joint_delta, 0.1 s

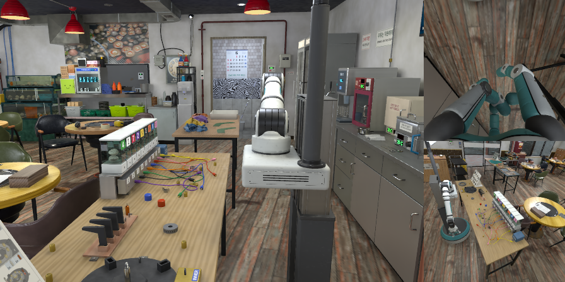R joints 94 60 76 0 44 -25, 19 -633 846, 0 0 -100, 37 -93 0, 39, tips 0 28 100, 19 -6 146, 16 22 108, -16 22 109, -19 -6 146. Torso joints 756. Base. Camera 141 1248 1418, 11 -97 -21, -99 -12 -1

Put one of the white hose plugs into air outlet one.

R499493503500504501499t500500500i500500500m500500500r500500500l500500500 T474 B500500500
